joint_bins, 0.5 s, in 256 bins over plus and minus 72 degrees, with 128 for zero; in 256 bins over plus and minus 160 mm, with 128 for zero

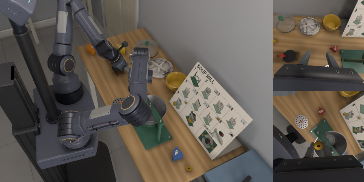R joints 13 47 68 99 125 -87 2, 413 -43 242, 0 -1 -100, 92 -39 0, 28. L joints 38 23 61 137 84 -48 98, 413 182 185, 57 7 -82, 12 -99 0, 54. Torso joints 539. Base. Camera 152 -863 1225, 19 63 -76, 96 -28 0

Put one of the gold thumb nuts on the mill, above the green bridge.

126 129 127 127 127 129 128 0 128 128 128 128 128 128 128 126 128 128 128 128
